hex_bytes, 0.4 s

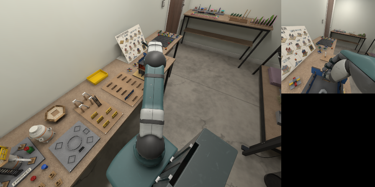R 72 545 931, -39 85 36, 63 -4 78, 0, tips 15 39 124, 24 52 125, 6 53 125. Base. Head -45 50. Camera 732, 0 77 64, 100 0 0

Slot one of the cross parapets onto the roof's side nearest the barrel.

7F981C81B80382C842FFF800800800800800800800800800800800800800800
